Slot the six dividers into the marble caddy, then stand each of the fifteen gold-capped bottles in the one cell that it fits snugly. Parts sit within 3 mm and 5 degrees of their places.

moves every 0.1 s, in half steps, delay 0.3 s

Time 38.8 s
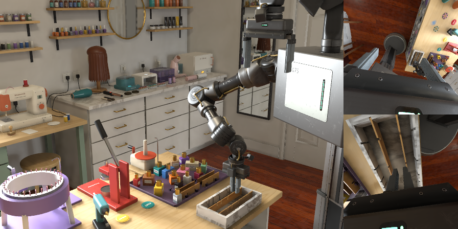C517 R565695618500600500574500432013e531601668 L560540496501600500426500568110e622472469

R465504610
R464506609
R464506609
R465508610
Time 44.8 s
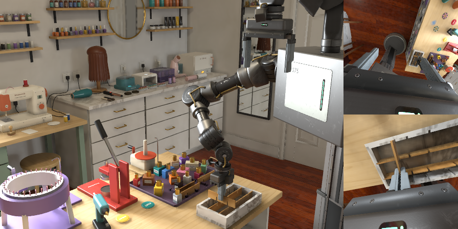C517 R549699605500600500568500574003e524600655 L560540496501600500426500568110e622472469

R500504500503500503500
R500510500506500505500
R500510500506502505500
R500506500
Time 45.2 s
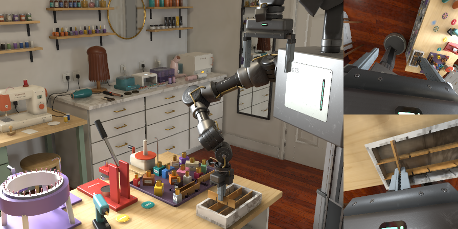C517 R549699605500600500568500573003e524600655 L560540496501600500426500568110e622472469

R502504501502498501500
R503506503500494500500
R503506500
R501506498500500500500
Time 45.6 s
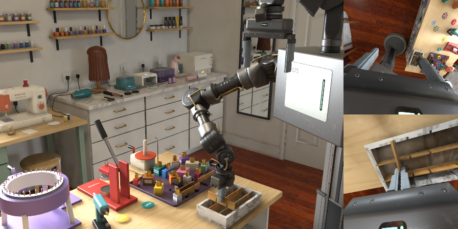C517 R549701605497600503568500573003e524602652 L560540496501600500426500568110e622472469

R501504496498500499500
R500504497497498497500
R502504501497502497500
R503504503497508497500
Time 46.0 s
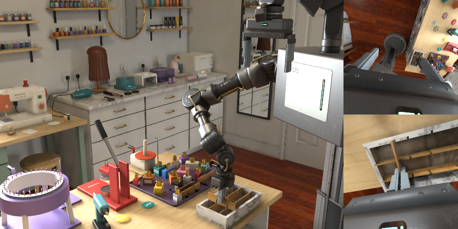C517 R549702605497600503567500574003e524603651 L560540496501600500426500568110e622472469

R502506504497506497500
R499506502497500495500
hold
hold
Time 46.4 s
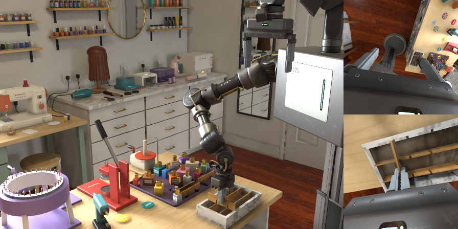C517 R549702605498600501569500573003e525603653 L561540496500600500426500568110e622472469

hold
R500508500
R500518500
R500526500
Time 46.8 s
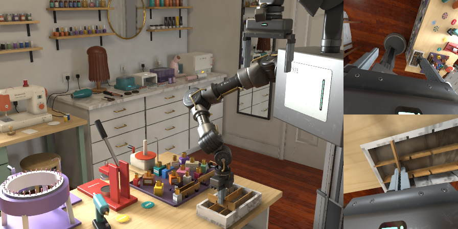C517 R549703605500600500568500573003e525603655 L560540496501600500426500568110e622472469

R500528500e505512497
R500526500e504510495
R500522500
R500512500
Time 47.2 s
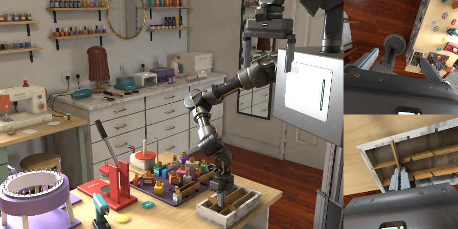C517 R549707605500600500568499573003e526604655 L560540496501600500426500568110e622472469

hold
hold
R500500500500500500510
hold
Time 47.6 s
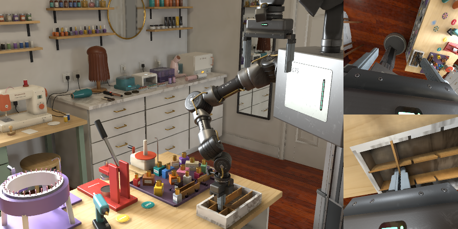C517 R549710605500600500568500573003e527606654 L560540496501600500426500568110e622472469

hold
hold
hold
hold
R500488500
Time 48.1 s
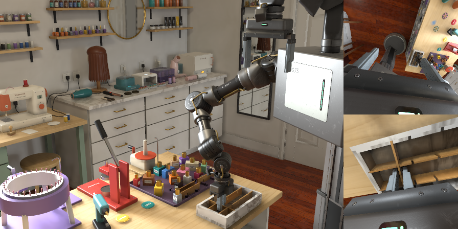C517 R549710605500600500568500573013e527606654 L560540496501600500426500568110e622472469

R500464500
R499444502499494502500
R495434506500482500500
R485440522500466500505
R472452541500448500500
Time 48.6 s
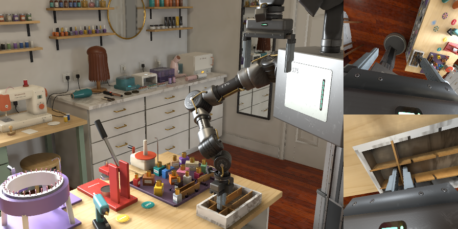C517 R549707605500600500568500573013e526605654 L560540496501600500426500568110e622472469

R459470564500434500500
R444484583500424500500e520442578
R438496594500422500500e527444578
R432504597500422500500
